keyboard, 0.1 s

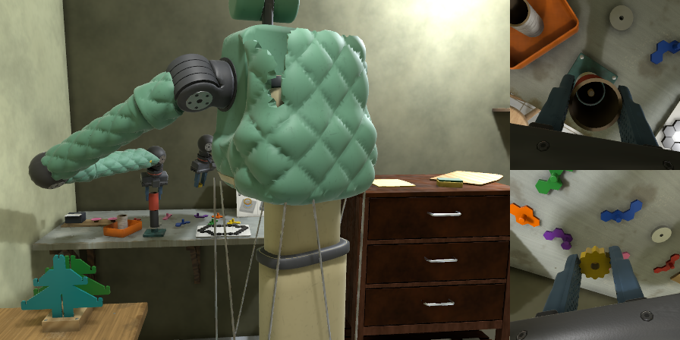R -269 350 1904, -22 95 21, -64 3 -77, 30. L -457 382 1758, -16 93 33, 90 1 43, 43. Base. Camera 553, 0 15 99, 100 0 0

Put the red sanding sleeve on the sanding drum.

R> x8 L> d1 f5 x2
